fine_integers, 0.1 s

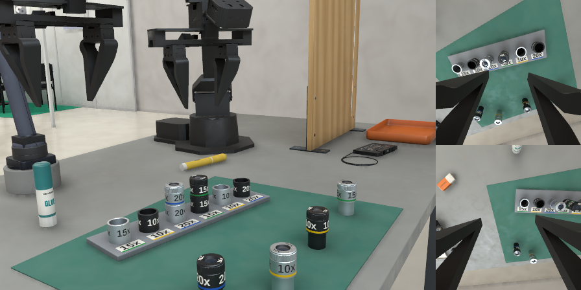R 337 -113 207, -1 -1 -100, 1 100 -1, 66. L 368 90 179, -1 0 -100, 40 92 -1, 48. Camera 808 -397 258, -63 74 -22, 77 64 -3
33651,-11341,20676,-110,-31313,206,6600,36845,8995,17949,-6433,-30690,81,4800

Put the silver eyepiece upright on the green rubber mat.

33635,-11343,20682,-111,-31303,204,6600,36560,6574,16189,-8476,-30072,89,4850
